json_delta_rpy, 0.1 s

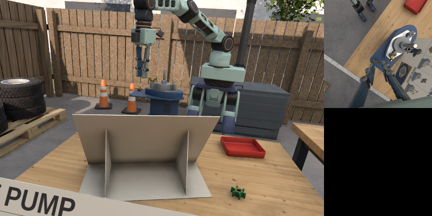R 630 -303 322, 0 0 -100, 48 88 0, 25. Base. Camera 1473 43 479, -91 -26 -33, -30 95 7

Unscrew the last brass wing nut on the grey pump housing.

{"arm": {"position": {"x": 2.6, "y": 9.3, "z": 4.3}, "rotation": {"roll": 0.0, "pitch": -0.1, "yaw": -9.7}}}
